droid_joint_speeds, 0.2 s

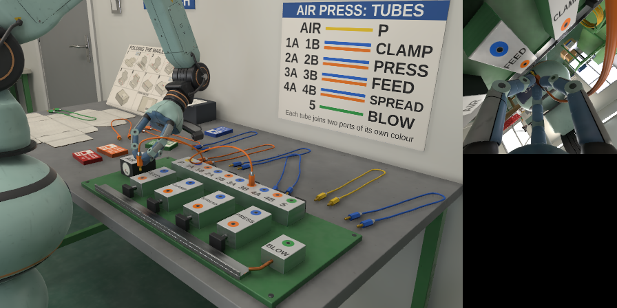R joints 14 41 111 -13 73 162, 229 -127 90, -79 -4 -61, -59 -20 78, 9, tips 0 -17 147, 10 2 144, -10 0 145. Torso joints 292. Base. Camera -382 -778 406, 78 52 -34, 55 -83 0

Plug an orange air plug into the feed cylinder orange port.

[0.00, 0.03, -0.02, 0.00, 0.01, 0.00, 1.00, 0.000, 0.000, 0.000, 0.000, 0.000, 0.000, 0.000, 0.000, 0.000, 0.000, 0.000, 0.000, 0.00]
